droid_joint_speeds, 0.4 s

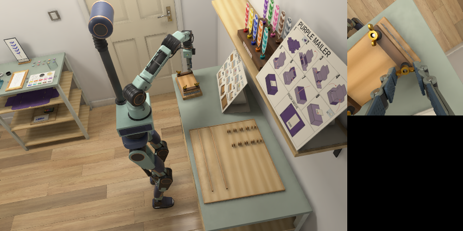R joints -30 57 35 72 -33 62 88, 427 466 116, -1 0 -100, 34 94 -1, 36. Torso joints 425. Base. Camera 211 -1180 1399, 1 68 -73, 98 -15 -12

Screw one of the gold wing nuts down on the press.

[-0.22, -0.12, -0.43, 0.01, 0.42, -0.11, 1.90, 0.81, -0.003, 0.000, 0.000, 0.000]
